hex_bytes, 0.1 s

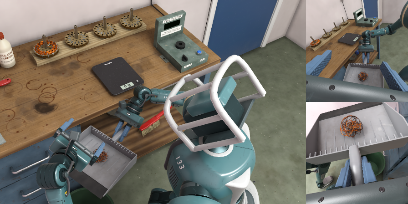R -66 1143 860, -44 63 -63, -82 0 57, 22. L -148 839 635, 26 35 90, 81 43 -40, 110. Camera 1923, 5 73 68, 100 -7 0

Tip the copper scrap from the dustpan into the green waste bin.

6E08058917C57EC81BFF4800800800800800800000
